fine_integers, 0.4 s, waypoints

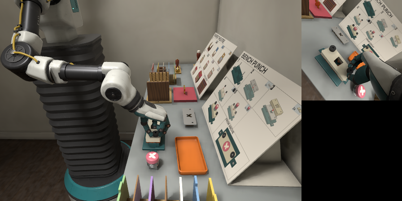R 426 -496 68, 0 -1 -100, 97 25 0, 15, tips 15 33 124, 23 64 126, 6 62 125, -10 43 56, -22 42 51. Base. Camera 439 -999 460, -3 88 -47, 100 0 -7
42594,-49610,6786,19160,24824,-145,1511,1459,3299,12383,2348,6411,12587,555,6208,12514,-1038,4264,5589,-2190,4213,5070,0,0,0

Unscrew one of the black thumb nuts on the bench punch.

42651,-49716,6892,10634,29626,-132,45,1586,4516,12003,2290,5409,12297,587,5741,12380,-1063,4246,5590,-2116,4132,5129,-12,-10,-2
